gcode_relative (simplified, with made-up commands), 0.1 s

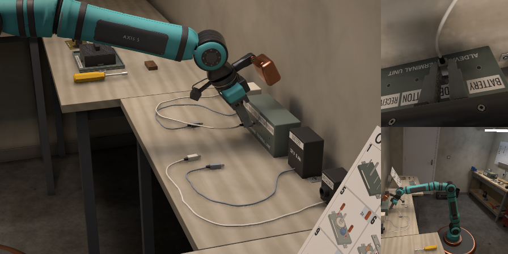R 816 -248 913, 44 -6 -90, 15 99 0, 12. Camera 61 -1585 1567, 37 84 -40, 91 -41 -2

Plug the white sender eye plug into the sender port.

G91 G1 X2.2 Y-0.6 Z0.3 A0.0 B0.0 C0.0 S0.0
